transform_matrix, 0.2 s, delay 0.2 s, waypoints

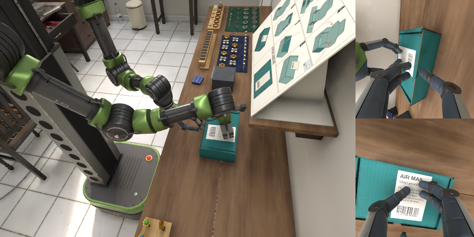R 665 -16 886, 22 -3 -97, 29 -95 9, 17, tips 0 -18 146, 12 17 147, -12 16 146. L 546 -13 888, 84 -6 -54, -55 -4 -84, 16, tips 0 17 145, 12 -15 146, -12 -16 147. Base. Camera 654 -549 1581, -22 62 -76, 97 23 -9
right matrix: 0.933 0.286 0.220 0.665 0.299 -0.954 -0.030 -0.016 0.202 0.094 -0.975 0.886; gripper: 0.017; thumb: 0.000 -0.018 0.146; index: 0.012 0.017 0.147; middle: -0.012 0.016 0.146
left matrix: -0.031 -0.547 0.836 0.546 -0.998 -0.036 -0.060 -0.013 0.063 -0.836 -0.545 0.888; gripper: 0.016; thumb: 0.000 0.017 0.145; index: 0.012 -0.015 0.146; middle: -0.012 -0.016 0.147
base: 0.000 0.000 0.000

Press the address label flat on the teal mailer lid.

right matrix: 0.933 0.284 0.221 0.664 0.299 -0.954 -0.039 -0.017 0.200 0.102 -0.975 0.880; gripper: 0.024; thumb: 0.000 -0.025 0.148; middle: -0.012 0.016 0.147
left matrix: -0.017 -0.488 0.873 0.534 -1.000 -0.006 -0.023 -0.011 0.017 -0.873 -0.487 0.853; index: 0.012 -0.016 0.146; middle: -0.012 -0.016 0.146
